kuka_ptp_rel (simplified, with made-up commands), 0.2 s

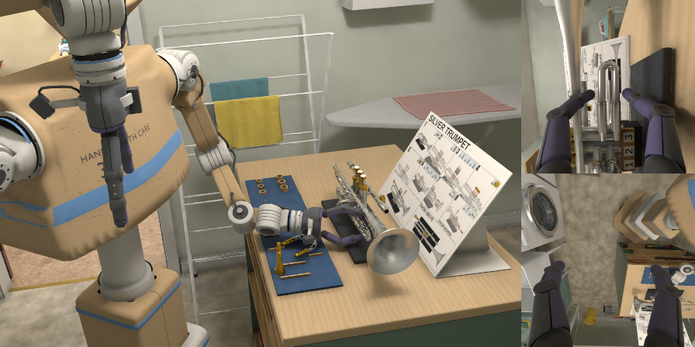R joints 163 26 -124 105 -84 61 27, 297 -259 480, 0 0 -100, -57 82 0, 126, tips 0 -74 146, 0 74 147. L joints -1 25 -46 78 58 -1 36, 460 368 74, 97 25 -4, -3 -3 -100, 41, tips 0 30 146, 0 -28 147. Torso joints 627. Base. Camera 728 -716 784, -40 80 -44, 91 42 -6

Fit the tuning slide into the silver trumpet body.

L: PTP_REL {A1 -0.17, A2 0.08, A3 -0.04, A4 0.35, A5 0.12, A6 -0.07, A7 -0.17}
L: GRIP(42.5)
